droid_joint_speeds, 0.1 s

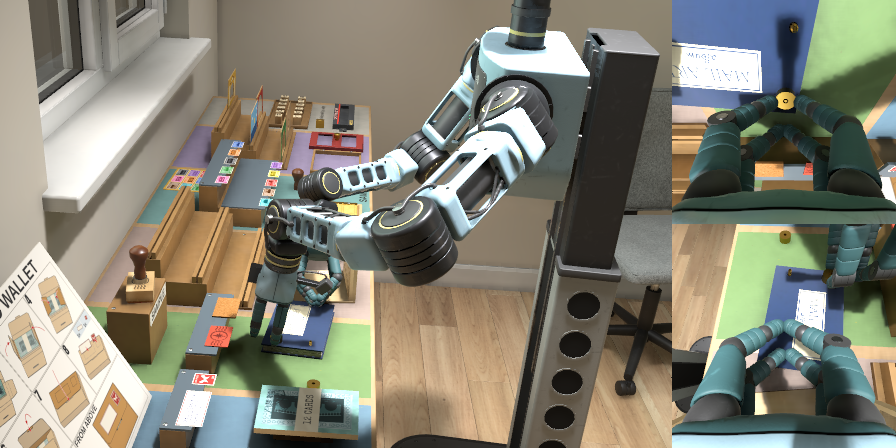R joints 25 10 -54 88 60 -65 38, 372 130 44, -11 70 -71, 99 15 0, 0, tips 18 -6 130, 19 7 130, -19 8 130, -19 -5 130. L joints 52 59 -80 110 55 -70 -30, 442 246 35, 17 1 -98, -9 100 0, 15, tips 19 17 130, 19 -14 130, -19 -5 130, -19 5 130. Torso joints 710. Base. Camera 207 1393 795, 10 -90 -42, -99 -13 6

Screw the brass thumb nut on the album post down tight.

[0.00, 0.00, 0.00, 0.00, 0.00, 0.00, 0.00, 1.00, 0.000, 0.000, 0.000, 0.000, 0.000, 0.000, 0.000, 0.000, 0.000, 0.000, 0.000, 0.000, 0.05, 0.06, -0.05, -0.03, 0.21, 0.20, -1.06, 1.00, 0.000, 0.000, 0.000, 0.000, 0.015, -0.010, 0.000, 0.010, -0.010, 0.000, -0.010, -0.010, 0.000, 0.000, 0.000, 0.00]
